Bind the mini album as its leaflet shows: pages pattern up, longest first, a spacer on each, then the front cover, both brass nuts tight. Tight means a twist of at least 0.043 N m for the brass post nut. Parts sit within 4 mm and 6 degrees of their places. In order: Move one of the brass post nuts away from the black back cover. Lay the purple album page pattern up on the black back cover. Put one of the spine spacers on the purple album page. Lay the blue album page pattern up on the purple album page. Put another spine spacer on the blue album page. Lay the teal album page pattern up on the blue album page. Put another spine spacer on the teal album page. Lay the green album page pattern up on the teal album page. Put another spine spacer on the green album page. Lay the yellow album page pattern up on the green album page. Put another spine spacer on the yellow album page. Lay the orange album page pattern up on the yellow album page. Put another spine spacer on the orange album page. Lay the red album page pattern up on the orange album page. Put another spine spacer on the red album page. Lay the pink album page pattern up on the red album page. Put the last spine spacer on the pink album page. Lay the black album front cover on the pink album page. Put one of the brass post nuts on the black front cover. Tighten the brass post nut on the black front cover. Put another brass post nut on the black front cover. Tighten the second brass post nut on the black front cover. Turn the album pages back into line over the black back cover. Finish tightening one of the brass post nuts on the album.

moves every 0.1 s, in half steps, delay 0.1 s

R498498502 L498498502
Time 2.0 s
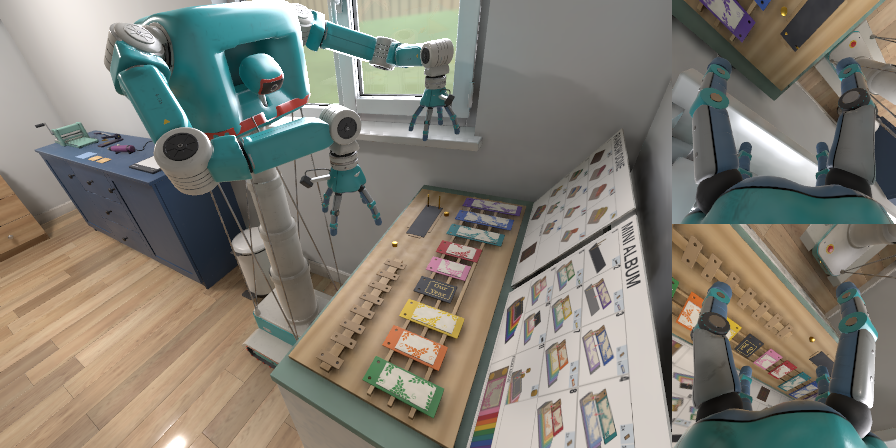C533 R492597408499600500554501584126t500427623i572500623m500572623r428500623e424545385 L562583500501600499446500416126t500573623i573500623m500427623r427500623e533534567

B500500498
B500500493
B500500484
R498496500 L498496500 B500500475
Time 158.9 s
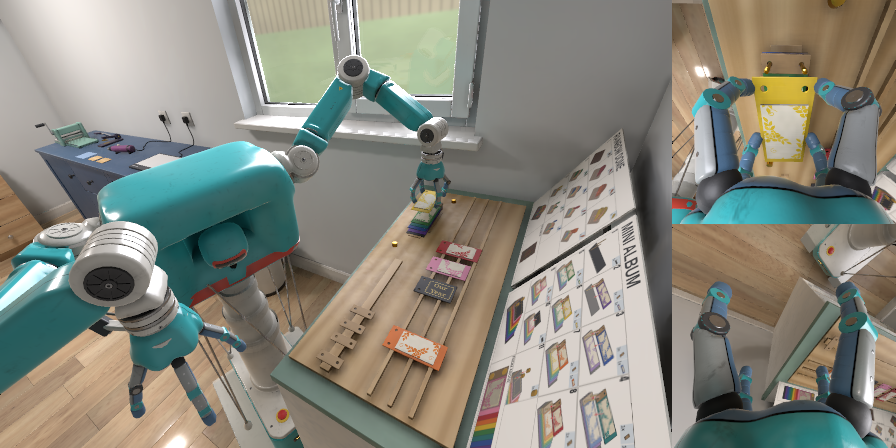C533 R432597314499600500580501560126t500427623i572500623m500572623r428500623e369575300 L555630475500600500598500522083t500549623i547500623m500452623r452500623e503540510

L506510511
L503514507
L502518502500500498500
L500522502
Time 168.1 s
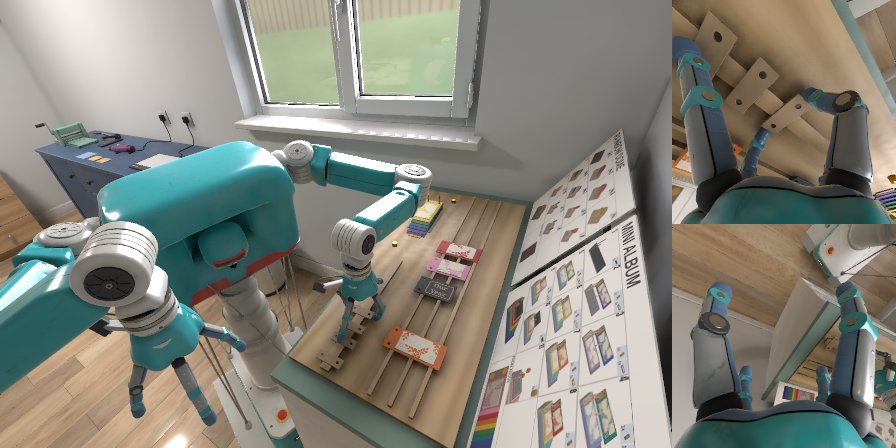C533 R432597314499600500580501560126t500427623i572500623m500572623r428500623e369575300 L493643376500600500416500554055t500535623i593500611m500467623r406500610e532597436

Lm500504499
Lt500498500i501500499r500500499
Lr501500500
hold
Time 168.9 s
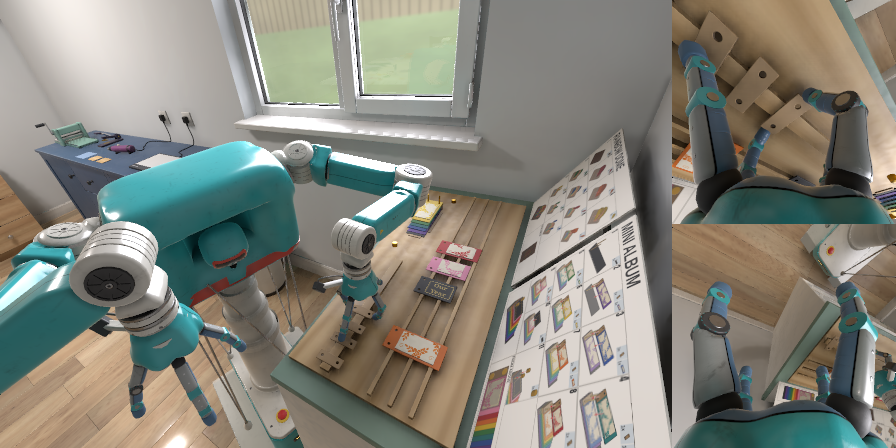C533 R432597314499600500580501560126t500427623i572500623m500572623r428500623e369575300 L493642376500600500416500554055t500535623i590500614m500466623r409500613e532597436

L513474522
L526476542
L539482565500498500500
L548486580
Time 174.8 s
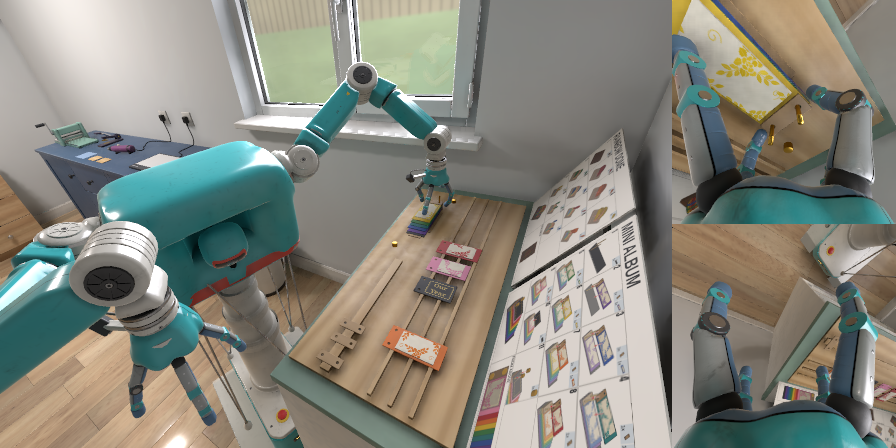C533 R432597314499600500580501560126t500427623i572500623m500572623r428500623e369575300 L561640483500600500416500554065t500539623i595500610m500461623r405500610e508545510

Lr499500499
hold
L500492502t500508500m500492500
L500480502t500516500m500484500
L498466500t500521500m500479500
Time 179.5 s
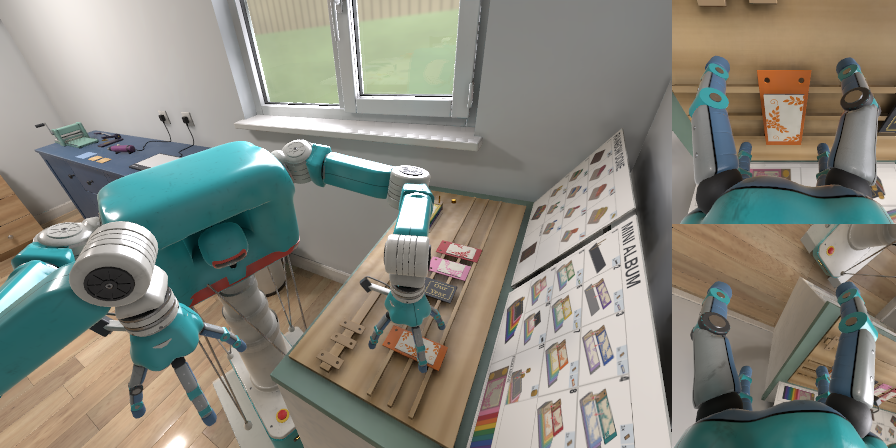C533 R432597314499600500580501560126t500427623i572500623m500572623r428500623e369575300 L515637353500600500479500598126t500573623i574500623m500427623r426500623e528592425

L500498502t500496500i496500500m500503500r505500500
L500504502t500488500i488500500m500512500r513500500
L500510502t500488500i488500500r513500500
L498516500500502500500t500490500i489500500m500511500r511500500
L498520500t500494500i496500500m500504500r505500500
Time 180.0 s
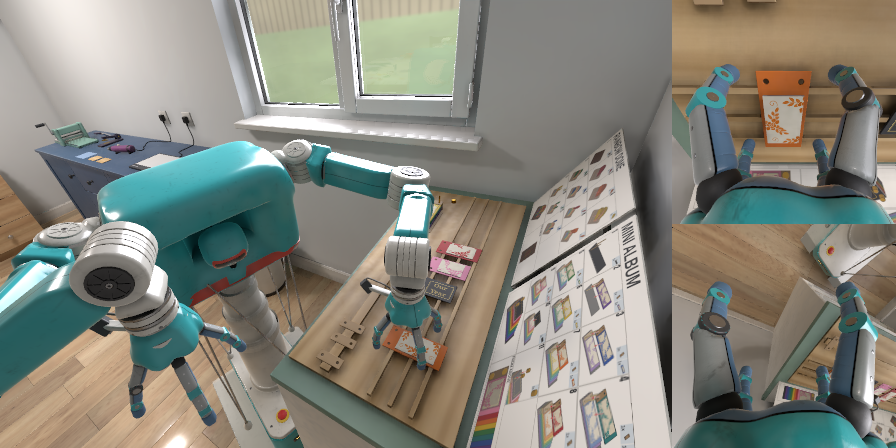C533 R432597314499600500580501560126t500427623i572500623m500572623r428500623e369575300 L515639353500600500479500598112t500562623i563500623m500437624r438500623e528593425

L500518502i496500500m500504500r503500500
L500512502t500504500i495500500m500504500r506500500
Lt500504500i498500500m500501500r501500500
L498500502t500501500i499500500m500501500r502500500
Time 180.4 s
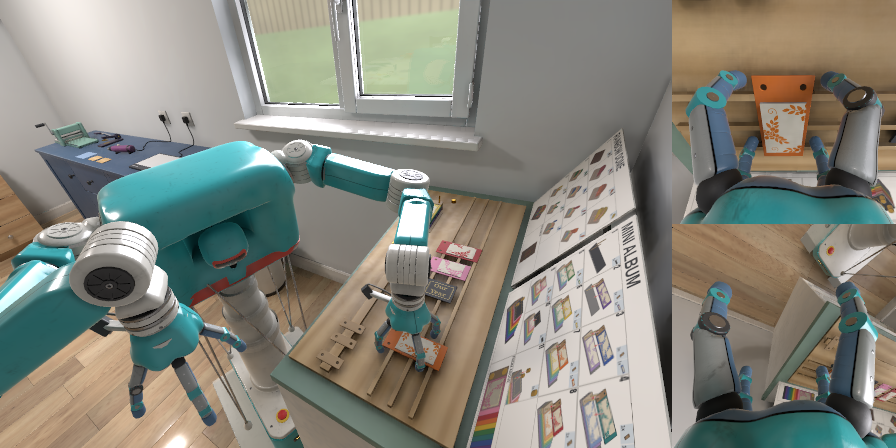C533 R432597314499600500580501560126t500427623i572500623m500572623r428500623e369575300 L515643353500600500480500598101t500558624i557500623m500443624r444500623e528595425

Lt500494500i493500500m500507500r506500500
Lt500498500i499500500m500501500r501500500
Lt500498500i502500500m500499500r497500500
hold
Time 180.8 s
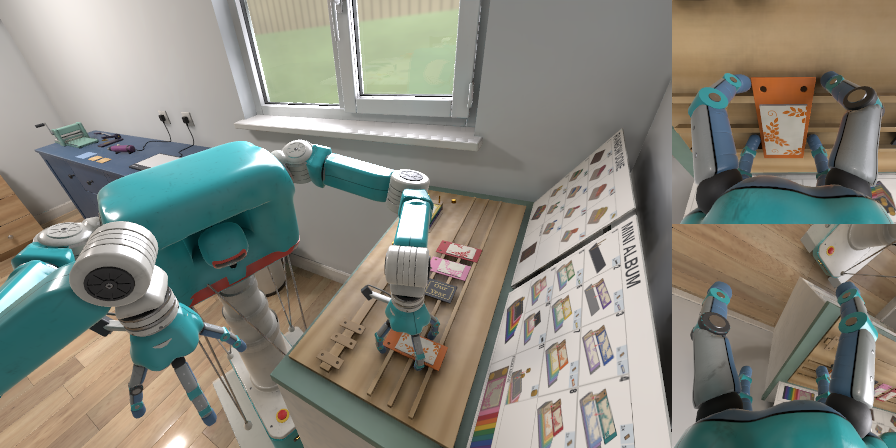C533 R432597314499600500580501560126t500427623i572500623m500572623r428500623e369575300 L515643353500600500480500598098t500557624i554500623m500446624r447500623e528595425

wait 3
Lt500492500i493500500m500506500r508500500
Lt500497500i498500500m500502500r503500500
Lt500495500i493500500m500507500r508500500
Lt500499500i496500500m500504500
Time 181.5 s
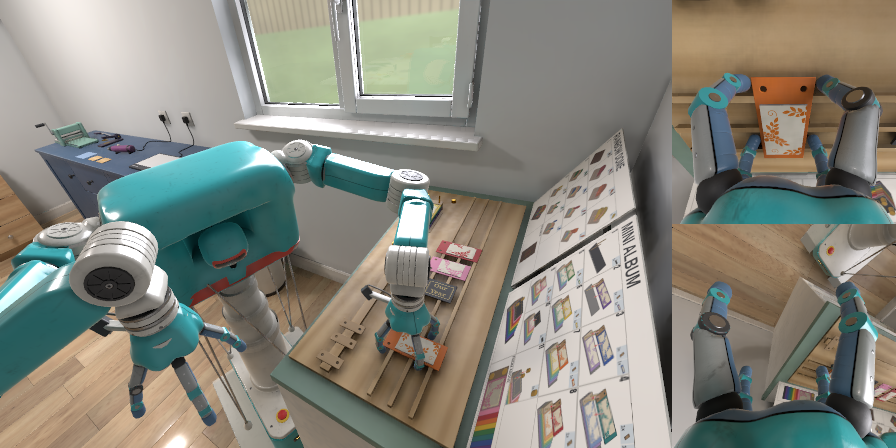C533 R432597314499600500580501560126t500427623i572500623m500572623r428500623e369575300 L515643353500600500480500598090t500552624i552500623m500448624r449500623e528595425

Li496500500r505500500
L500496502t500498500i496500500m500499500r501500500
Lt500497500
Lt500496500i501500500
L498496500t500499500i497500500m500504500r505500500
Lt500497500i492500500m500508500r509500500
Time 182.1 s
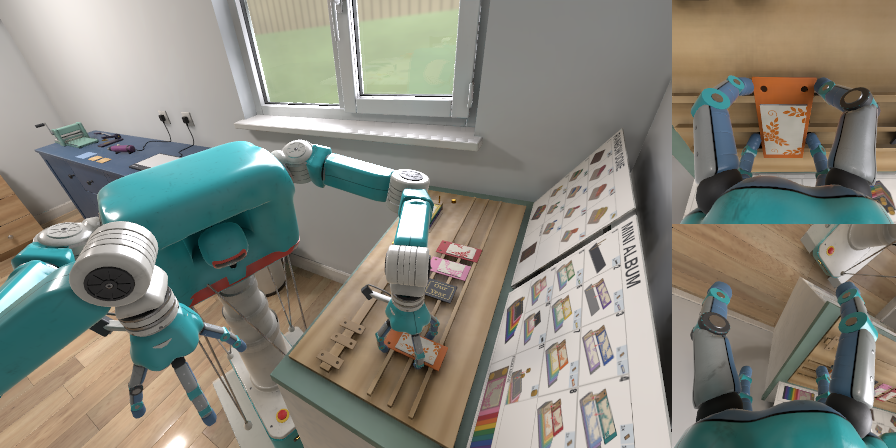C533 R432597314499600500580501560126t500427623i572500623m500572623r428500623e369575300 L515643353500600500480500598086t500549624i549500623m500449624r451500623e528595425

Lr508500500
Lr506500500
hold
Li494500499
Lm500505499
L500492502
L500482502
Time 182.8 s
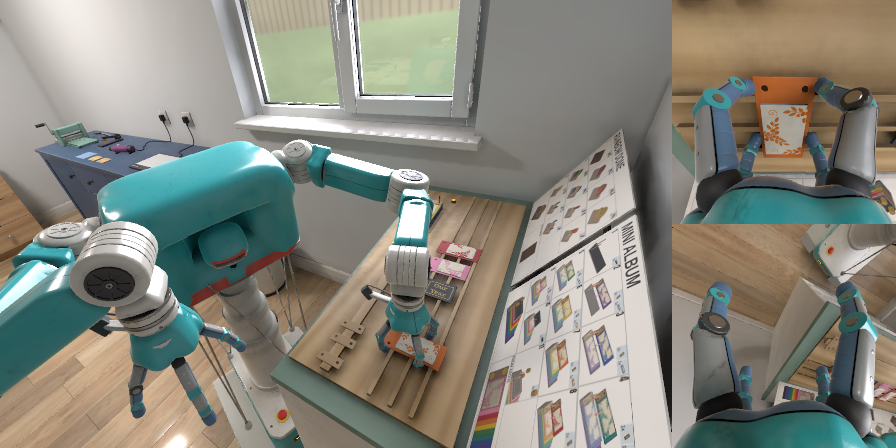C533 R432597314499600500580501560126t500427623i572500623m500572623r428500623e369575300 L515643353500600500480500598084t500549624i547500623m500451623r453500623e528595425

L503476509500504500500
L506474525500508500500e514482524
L515476549500516500500
L521480572500526500500
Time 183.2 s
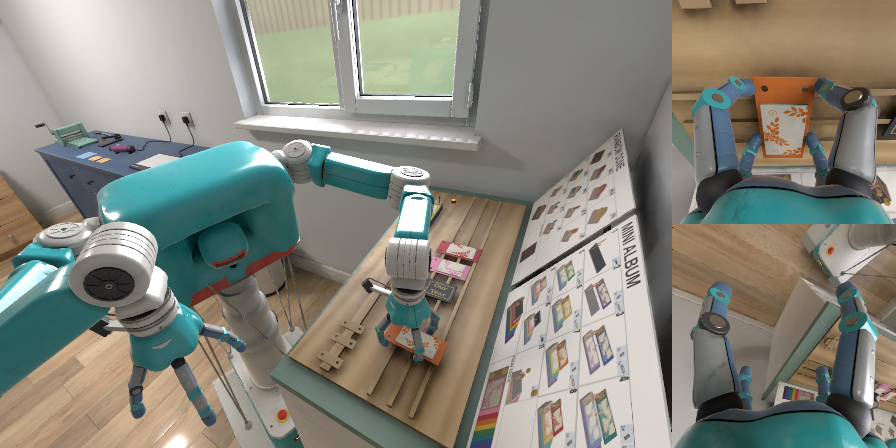C533 R432597314499600500580501560126t500427623i572500623m500572623r428500623e369575300 L515639355500600500483500598084t500549624i547500623m500451623r453500623e529592427

L527486587500532500500
L530486596500534502500
L529486598500536502500
L529486600502536500500i494501500m501505500r506501499
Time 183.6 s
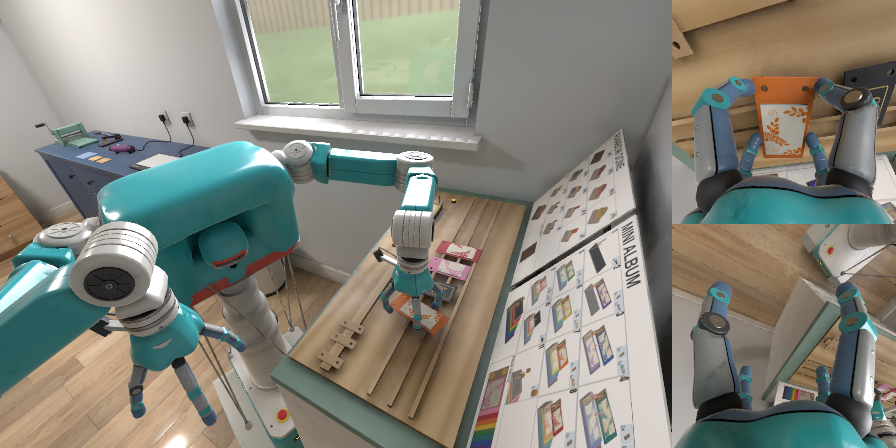C533 R432597314499600501580501560126t500427623i572500623m500572623r428500623e369575300 L521636373500600499504501600084t500549624i547500623m500451623r453500623e535590444

L531486600502536500500i494501500m501505500r506501499
L531486600500536500500i494501500r506501500
L531486598500536502500i494501500r506501500
L531484600500538502500i494501500r506502500
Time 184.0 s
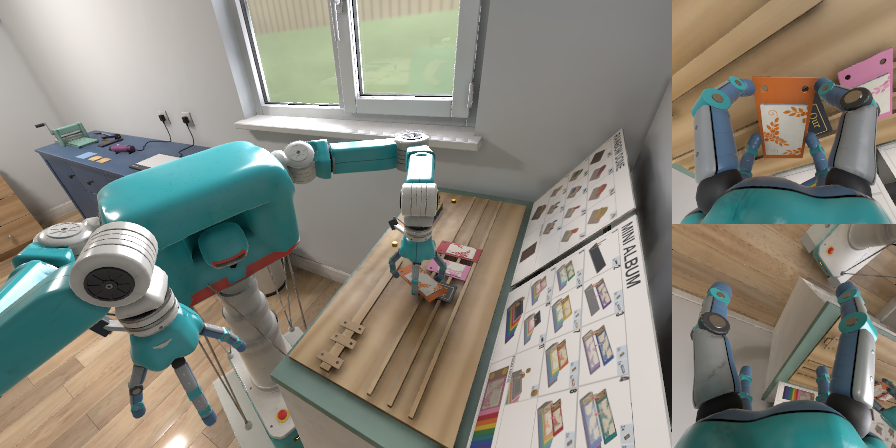C533 R432597314499600501580501560126t500427623i572500623m500572623r428500623e369575300 L528634394500600499531501595084t500549624i547500623m500451623r453500623e537584466

L529486600500538500500i494502500r506502500
L531486600500536500500t500496500i494502500r506502500
L531484600500536500500i494502500r506502500
L531484600500536500500i494502500r506502500
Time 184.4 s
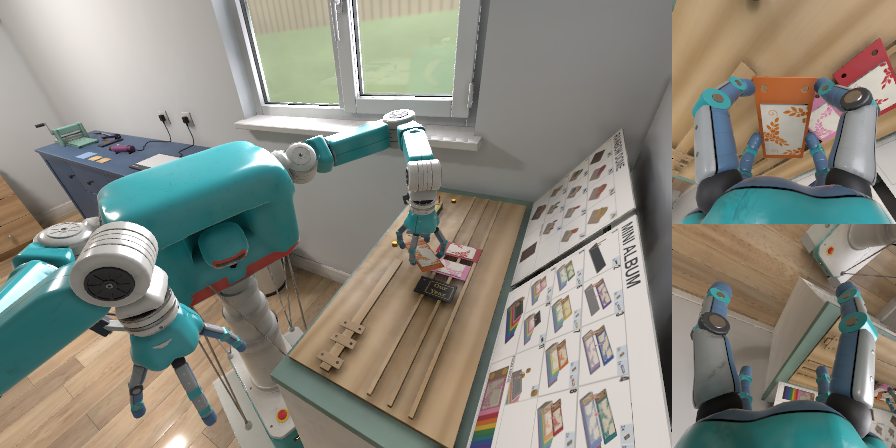C533 R432597314499600500580501560126t500427623i572500623m500572623r428500623e369575300 L535632415500600499556501583084t500549624i547500623m500451623r453500623e532574488

L531486600500538500500i494502500m501505501r506502500
L531490600502538500500i494502500m501504501r506502500
L531492602502536500500i494502499m501505500r506502499
L531494600500536500500i493502500m501505500r506502500e440436533
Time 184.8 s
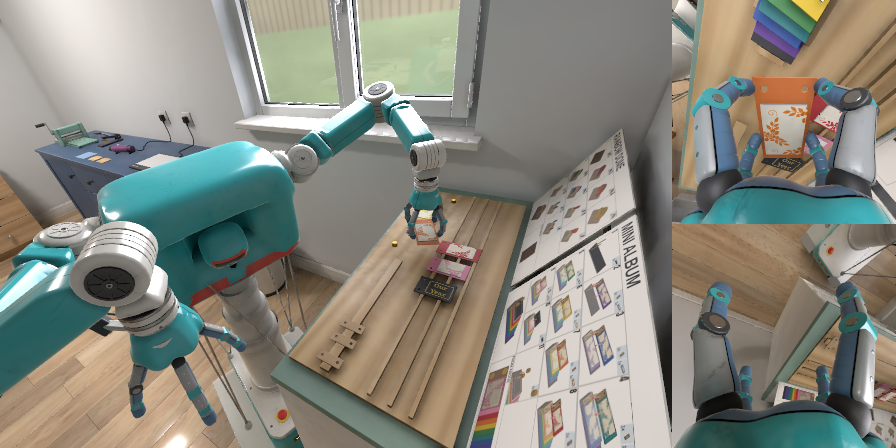C533 R432597314499600500580501560126t500427623i572500623m500572623r428500623e369575300 L542630437500600500577500564084t500549624i547500623m500451624r453500623e520556503

L533496602500538500500i493502500m501505500r506502500e445450528
L531498600500538500500i494502500m501505500r506502500
L530500596500536500500i494502500m501505500r506502500
L526498583500532500500i494502500m501505500r506502500
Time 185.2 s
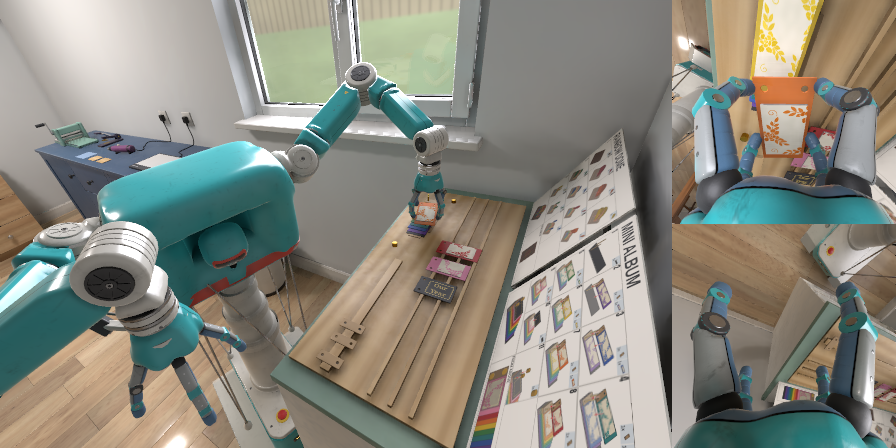C533 R432597314499600500580501560126t500427623i572500623m500572623r428500623e369575300 L549629458499600500591500542084t500549624i547500623m500451623r453500623e508545509

L520498566500524500500i493502500m501505500r506502500
L511498544500516500500i493502500m501504500r506502500
L506498525500510500500i493502500m501504500r506502500
Li493502500m501504500r506502500
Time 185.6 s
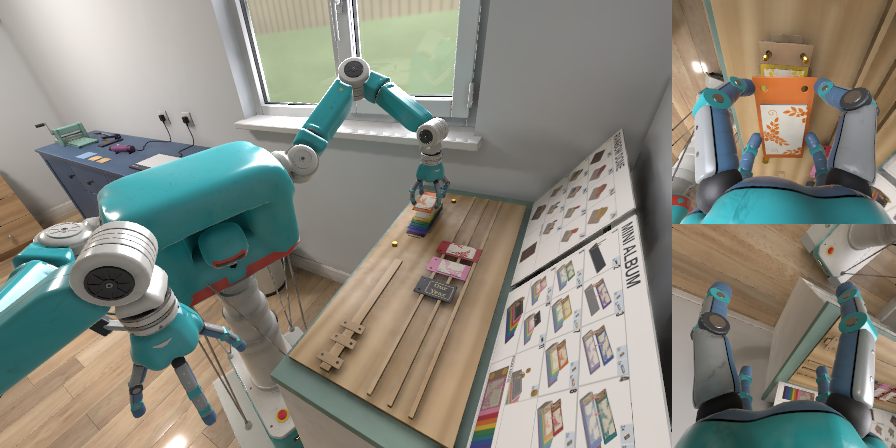C533 R432597314499600500580501560126t500427623i572500623m500572623r428500623e369575300 L553630472499600500597501525084t500549624i547500623m500451623r453500623e503542511

Li493502500m501504500r506502500
Li493502500m501504500r506502500
Li493502499m501504500r506502499
Li493502499m501504500r506502499
Li494502499m501504500r505502499
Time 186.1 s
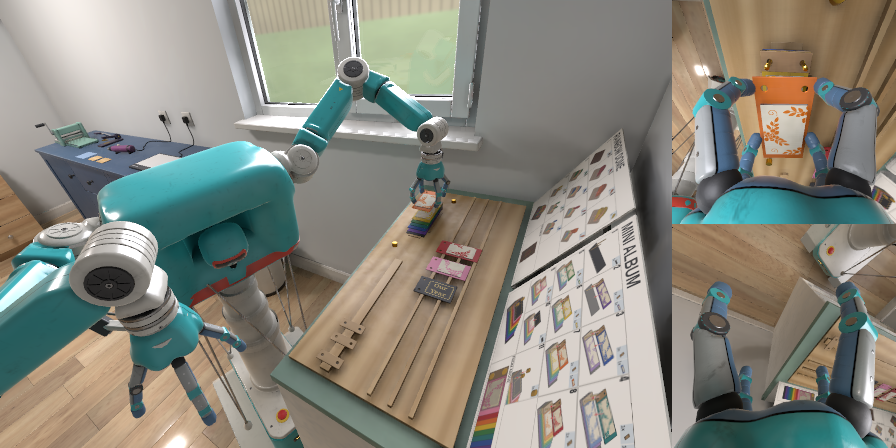C533 R432597314499600500580501560126t500427623i572500623m500572623r428500623e369575300 L554630473499600500597501523084t500549624i547500623m500451623r453500623e503541511

Li494502500m501504500r505502500
Li494502500m501504500r505502500
Li493502500m501504500r505502500
Li493502500m501504500r506502500
L501498504i493502500m501504500r506502500
L506500513i494502500m501504500r506502500
L509504518i493502500m501504500r505502500
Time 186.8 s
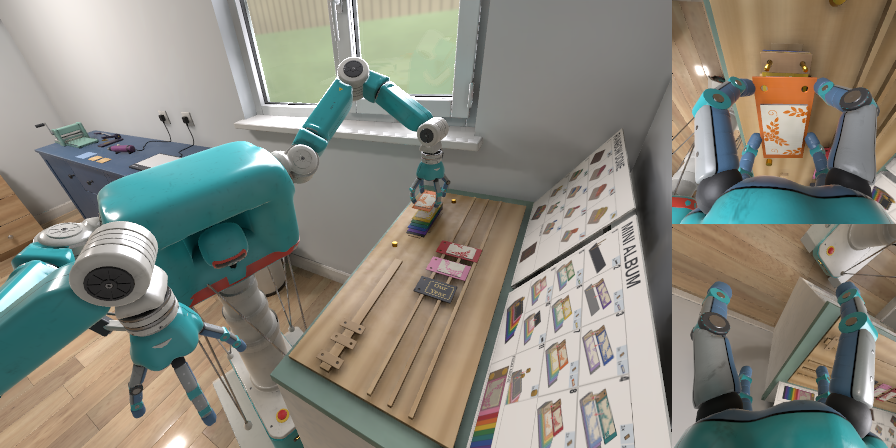C533 R432597314499600500580501560126t500427623i572500623m500572623r428500623e369575300 L554630474499600500597501523084t500549624i547500623m500451623r453500623e503541511

L508508515500502498500i493502500m501504500r505502500
L505512509i493502500m501504500r505502500
L501514504i494502500m501504500r505502500
L502516502i494503500m501504500r505502500
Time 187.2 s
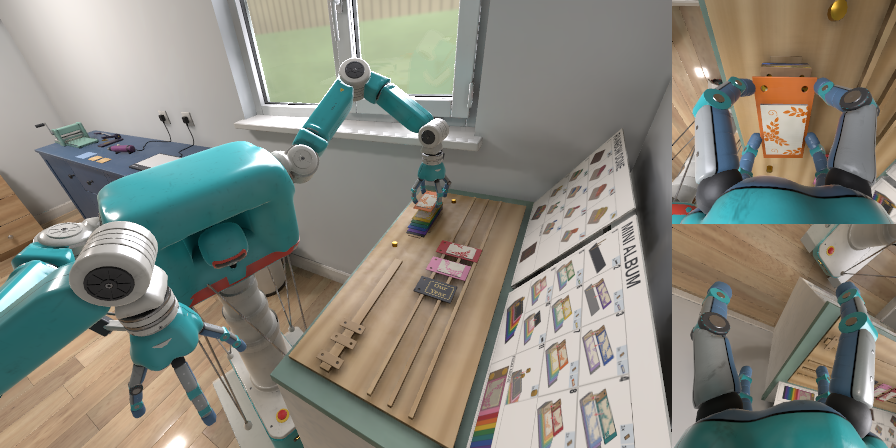C533 R432597314499600500580501560126t500427623i572500623m500572623r428500623e369575300 L556632476500600500598500522084t500549624i547500624m500451623r453500623e503542511

L500522502i493503499m501504500r505502500
L500524502t500496499i493503499m501504500r505502500
L498524502i493503500m501504500r505502500
L498518500i494503500m501504500r506502500
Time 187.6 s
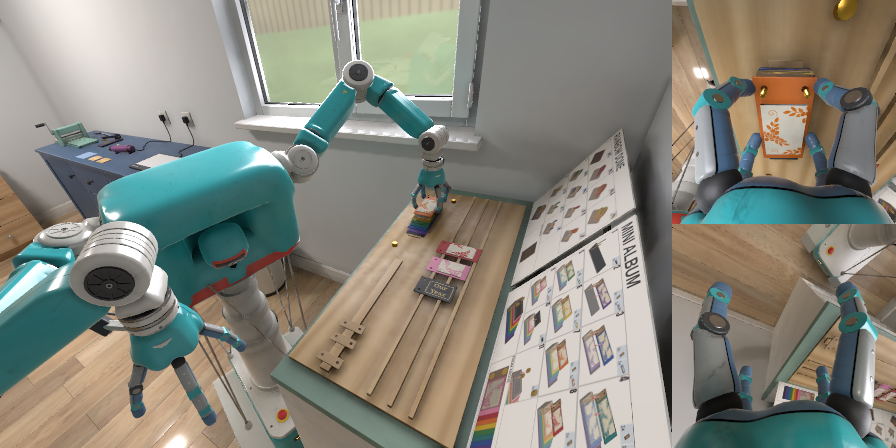C533 R432597314499600500580501560126t500427623i572500623m500572623r428500623e369575300 L556637477500600500598500522084t500549623i547500623m500451623r453500623e506544511

Lt500497500i494503500m501504500r506502500
L500500502i493503500m501504500r505502500
Li494503500m501504500r505502500
Lt500496500i493503500m501504500r505502500
Li494503500m501504500r505502500
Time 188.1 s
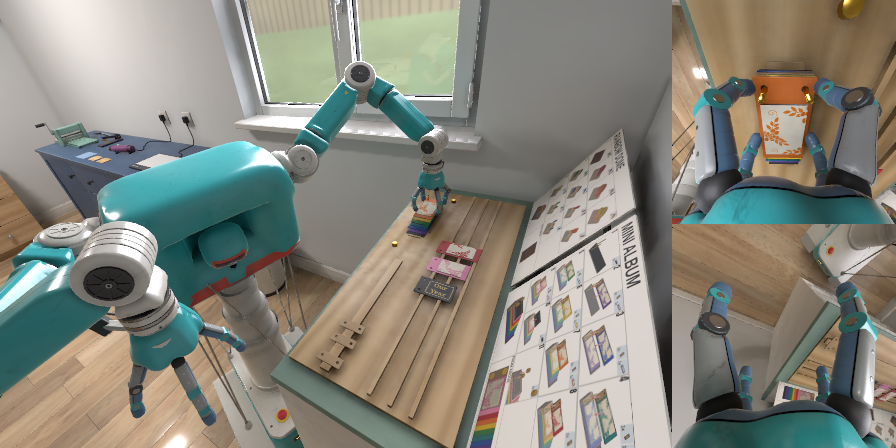C533 R432597314499600500580501560126t500427623i572500623m500572623r428500623e369575300 L556639476500600500598500522084t500549623i547500623m500451623r453500623e507545510

Lt500497500i495502500m501503500r504502500
Lt500499500i498501500m500501500r502501500
Lt500501500i501500500m500499500r499500500
Lt500502500i502500500m500498500r498500500
Lt500503500i503500500m500497500r497500500
Lt500504500i504500500m500496500r496500500
Lt500504500
Lt500502500i504500500m500499500r496500500
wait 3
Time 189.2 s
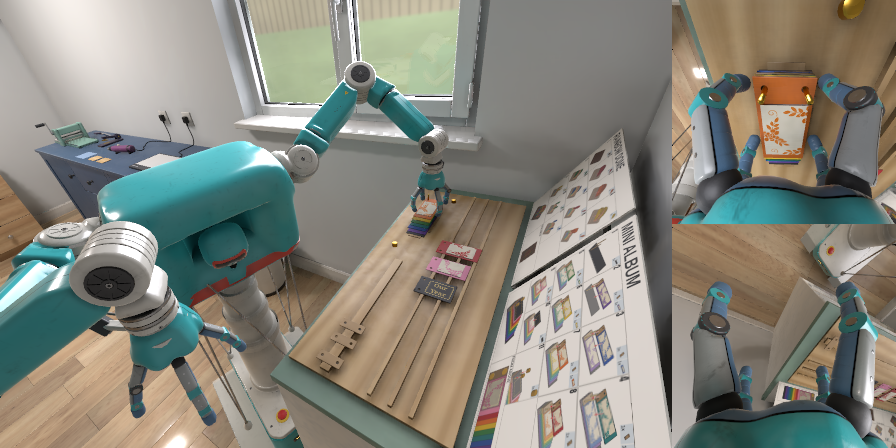C533 R432597314499600500580501560126t500427623i572500623m500572623r428500623e369575300 L556639477500600500598500522094t500554623i554500624m500447624r446500623e507545510

hold
L498486500t500507500i507500500m500493500r493500500
L498474500t500508500i508500500m500492500r492500500
L498458500t500506500
L497448495498498500500
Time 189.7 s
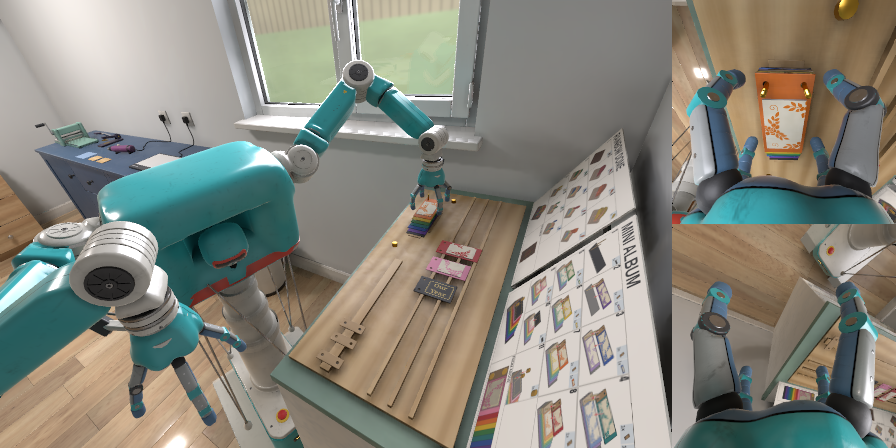C533 R432597314499600500580501560126t500427623i572500623m500572623r428500623e369575300 L556636476500600500598500522107t500561623i560500624m500440624r440500623e506544511

L488458484498490500500
L479476468500478500500
L466490444500466500500
L455496426500456500500
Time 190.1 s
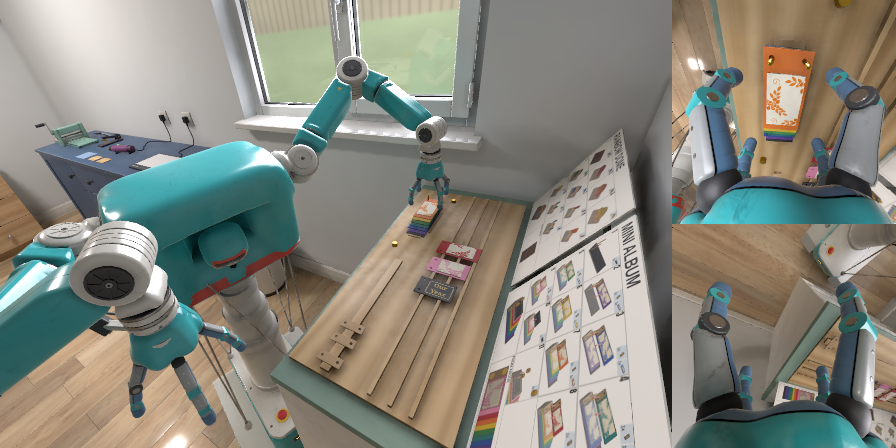C533 R432597314499600500580501560126t500427623i572500623m500572623r428500623e369575300 L553629471500600500594500533109t500562623i561500624m500439624r438500623e502541511

L446500415500448500500
L443502412500444500500
L443502410500444500500
L443502408500444500500
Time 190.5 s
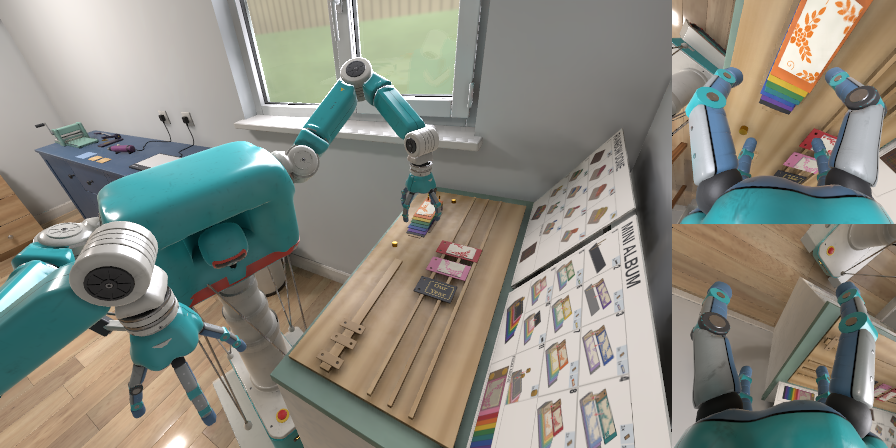C533 R432597314499600500580501560126t500427623i572500623m500572623r428500623e369575300 L541629453501600500575499566109t500562623i561500624m500439624r438500623e506542508

L445504411500444500500
L445508413500444500500
L443508410498444500500
L441506408498444500500
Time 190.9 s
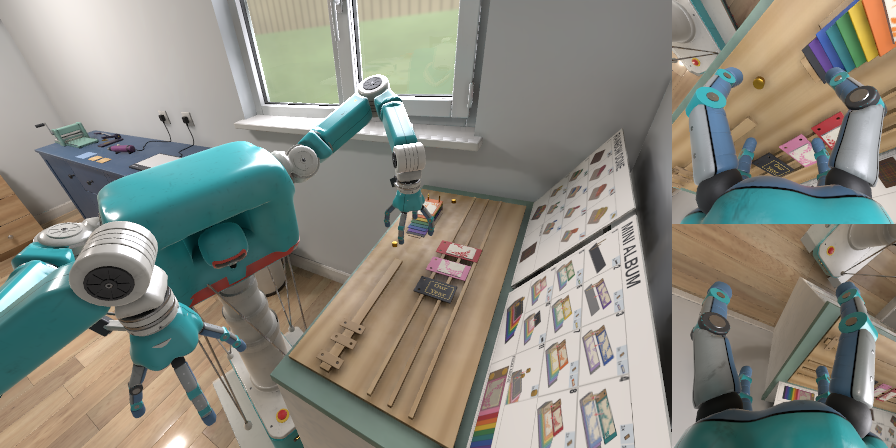C533 R432597314499600500580501560126t500427623i572500623m500572623r428500623e369575300 L529631434501600501543499590109t500562623i561500624m500439624r438500623e518554503

L441506408500442500500e569606420
L443506410500442500500e557596404
L443506410500444500500e543584389
L441508410500444500500
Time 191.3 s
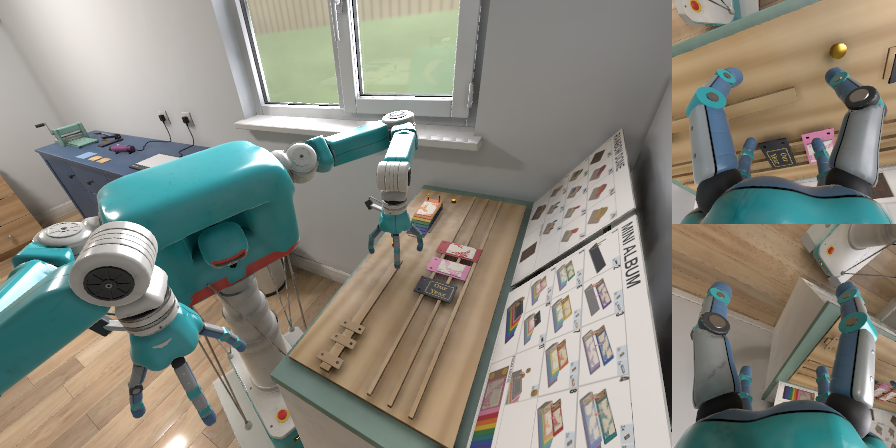C533 R432597314499600500580501560126t500427623i572500623m500572623r428500623e369575300 L517632414500600500502500600109t500562623i561500624m500439624r438500623e533576487

L443508412500444500500
L443506412500444498500
L441506412500444498500
L441506410498444500500
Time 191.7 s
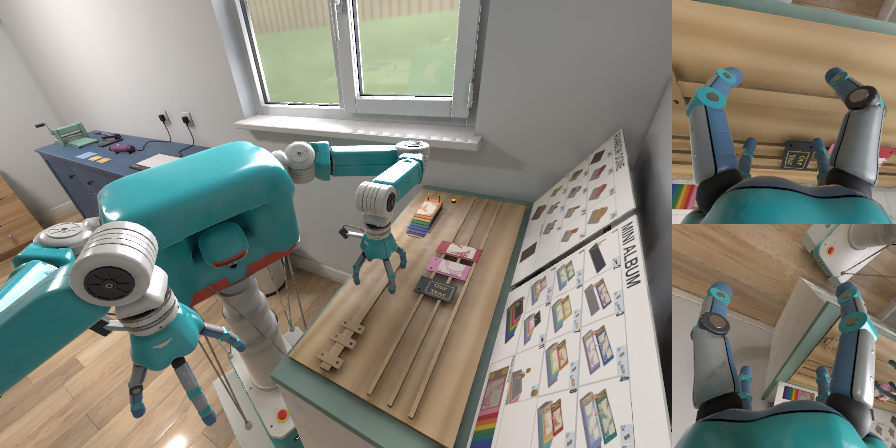C533 R432597314499600500580501560126t500427623i572500623m500572623r428500623e369575300 L504634395500600501462499593109t500562623i561500624m500439624r438500623e537590461

L443506410498444500500e480512392
L444504415500446500500e475494397
L449504423500452498500e473496411
L457504437498458500500
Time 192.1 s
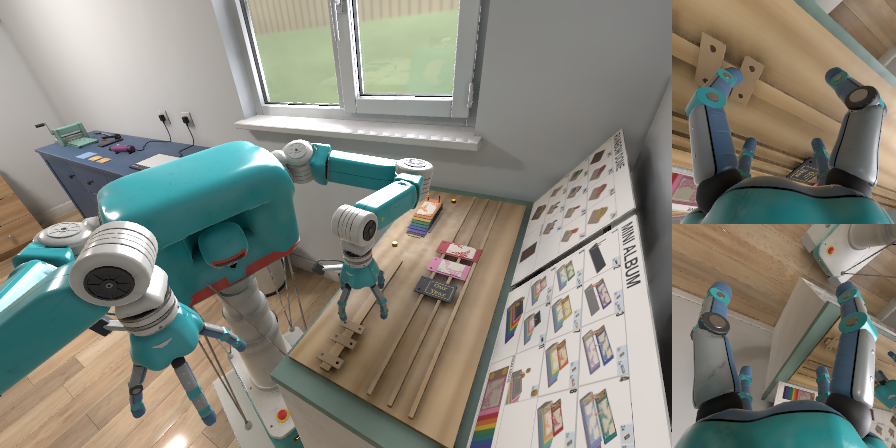C533 R432597314499600500580501560126t500427623i572500623m500572623r428500623e369575300 L492636376500600501429499570109t500562623i561500624m500439624r438500623e533593437

L471502455498470500500
L482500473498482500500
L492498489
hold
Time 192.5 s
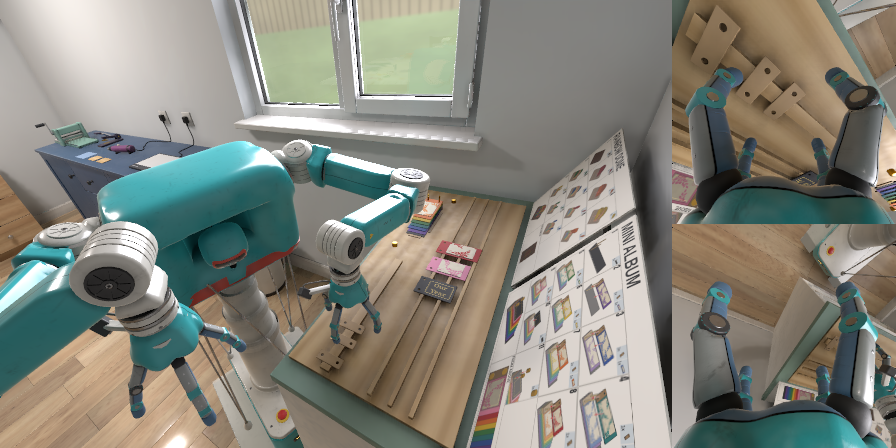C533 R432597314499600500580501560126t500427623i572500623m500572623r428500623e369575300 L487637367500600500416500555109t500562623i561500624m500439624r438500623e528594425

L500496502500500500500
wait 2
Lt500502500i506500499m500498500r494500499
Lt500505500i514500497m500494500r482500496
Lt500509500i525500492m500491500r477500492
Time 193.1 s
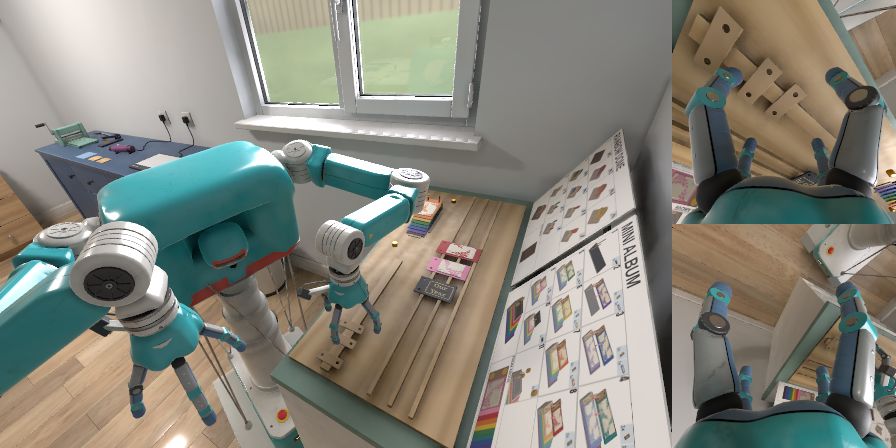C533 R432597314499600500580501560126t500427623i572500623m500572623r428500623e369575300 L487637367500600501416500555110t500562623i563500624m500438624r437500623e528594425

Lt500508500i524500490m500491500r474500488
Lt500506500i517500491r481500489
Li511500492r489500492
Li507500494r496500496
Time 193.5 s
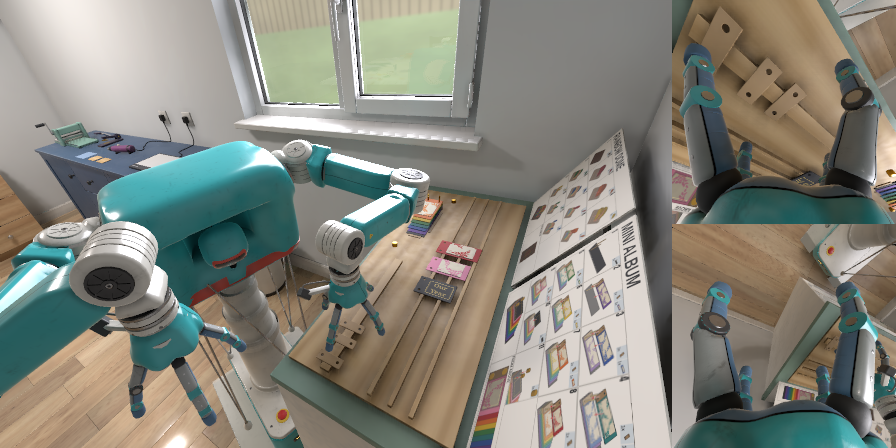C533 R432597314499600500580501560126t500427623i572500623m500572623r428500623e369575300 L487637367500600501416500555126t500572623i589500614m500428623r408500612e528594425

hold
L498498502t500495500m500504500
L498506502t500488500m500512500
L498514502t500489500
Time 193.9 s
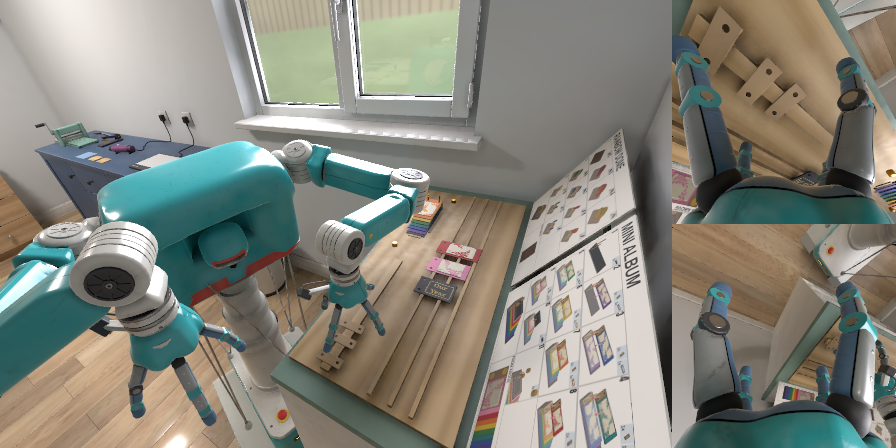C533 R432597314499600500580501560126t500427623i572500623m500572623r428500623e369575300 L487637367500600500416500555126t500572623i594500610m500428624r407500612e528594425

L498520502t500490499m500510499
L498520502t500493499m500509499
L500518502t500494500m500510500
L500514502498498500500t500495500m500511500
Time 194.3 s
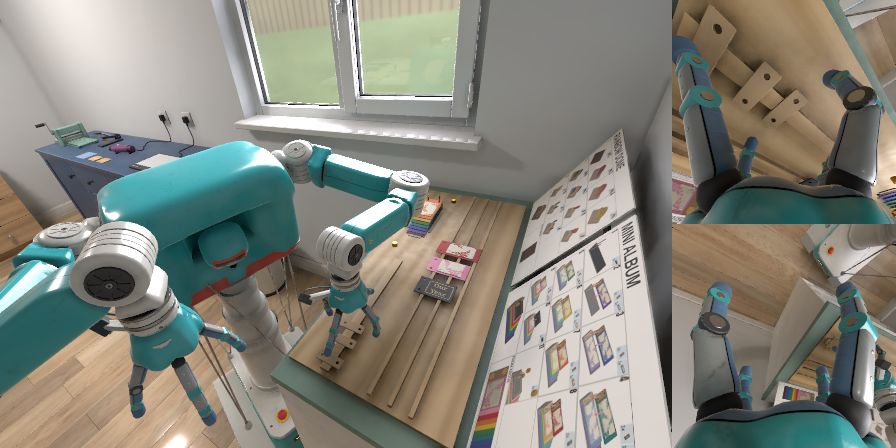C533 R432597314499600500580501560126t500427623i572500623m500572623r428500623e369575300 L486641367500600500416500555101t500558623i594500611m500443623r407500612e528597425

Lt500494500m500512500
Lt500493500m500504500
Lt500492500m500505500
Lt500492500
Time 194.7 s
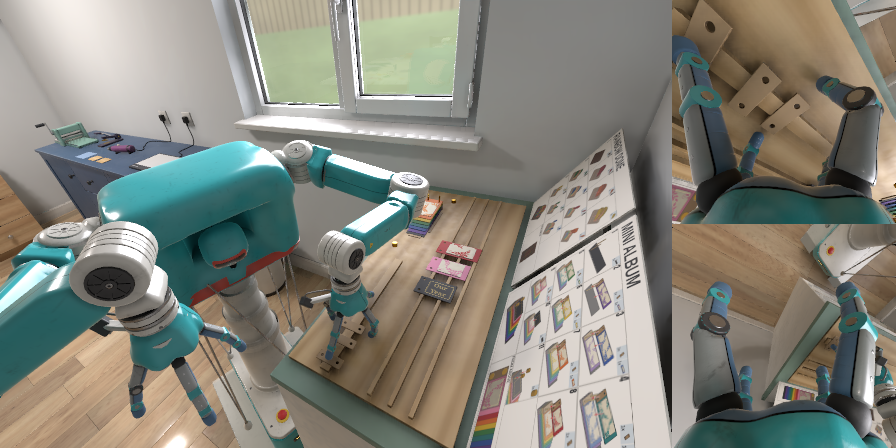C533 R432597314499600500580501560126t500427623i572500623m500572623r428500623e369575300 L486643367500600500416500554082t500550623i594500611m500455623r407500612e528598426

Lt500503500i501500499m500505499r497500498
Lt500499500i502500498m500506500r496500497
Lt500492500m500511500
Lt500488500m500505500
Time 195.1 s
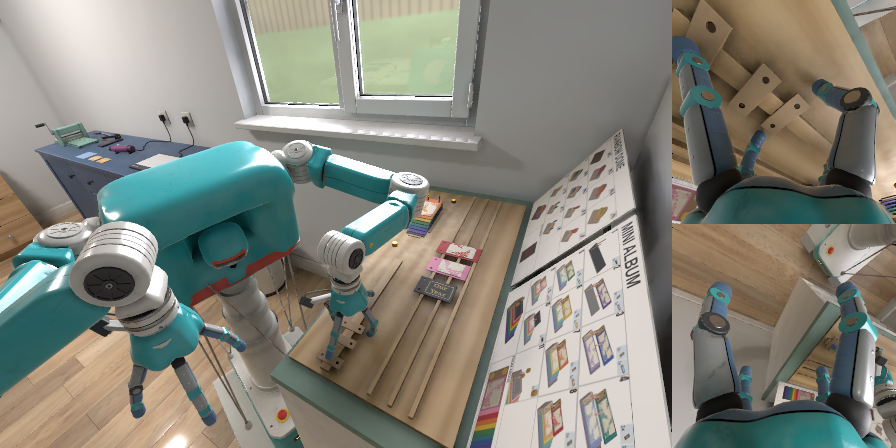C533 R432597314499600500580501560126t500427623i572500623m500572623r428500623e369575300 L486643367500600500416500554075t500547623i593500611m500459623r406500610e528598426

Lt500488500m500505500
Lt500498499m500504499r499500499
Lt500499499i501500499m500506499r501500500
Lm500506499r501500501
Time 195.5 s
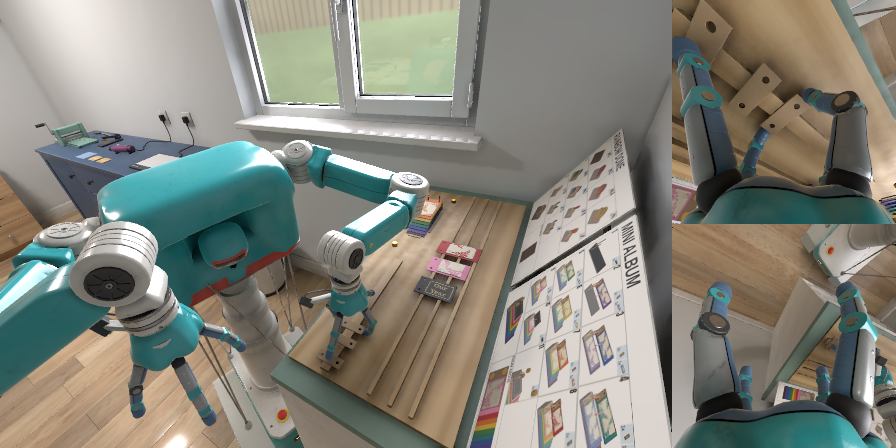C533 R432597314499600500580501560126t500427623i572500623m500572623r428500623e369575300 L486643367500600500416500554056t500535623i593500611m500465623r405500610e528598426

Lt500498500i500500499r501500501
hold
Li501500499m500503500
hold
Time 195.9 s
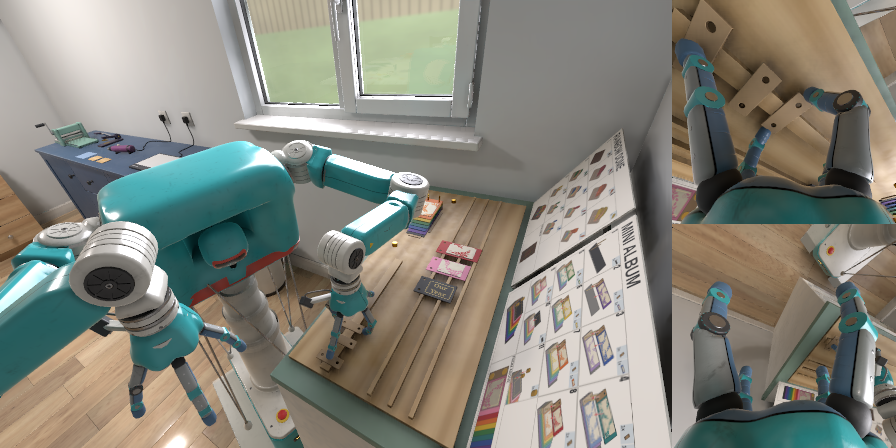C533 R432597314499600500580501560126t500427623i572500623m500572623r428500623e369575300 L486643367500600500416500554055t500537623i591500613m500468623r407500612e528598426

hold
L498488502
L501478504
L510474516
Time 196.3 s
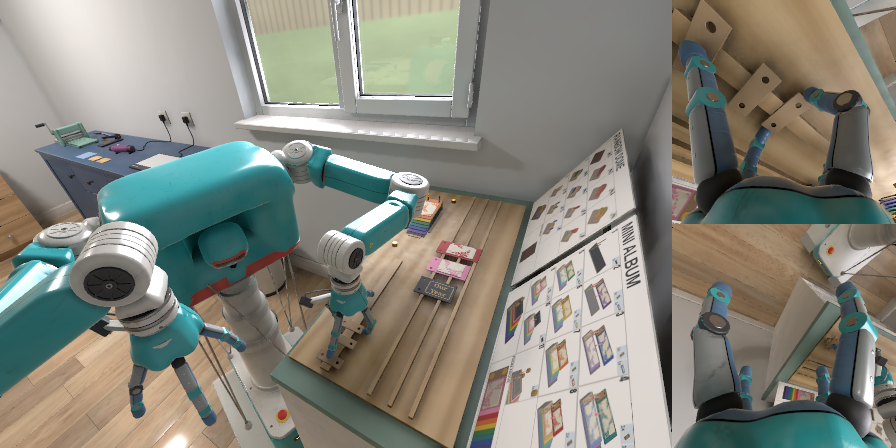C533 R432597314499600500580501560126t500427623i572500623m500572623r428500623e369575300 L486642367500600500416500554055t500536623i590500614m500468623r407500611e528597426

L521476536
L536482558502500500500
L547486576
L553488587
